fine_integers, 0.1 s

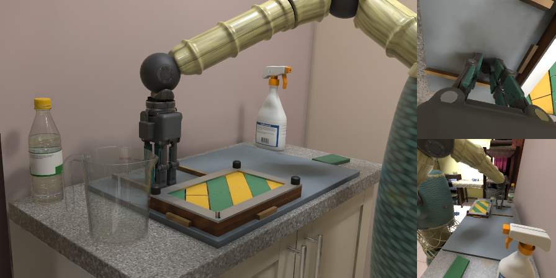R 618 244 38, -1 0 -100, -96 -26 1, 26. Camera -199 655 339, 81 -54 -23, -54 -84 3
61820,24369,3784,24911,-19045,-186,2625

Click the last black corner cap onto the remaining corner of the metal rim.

61812,24357,3800,24915,-19044,-176,830
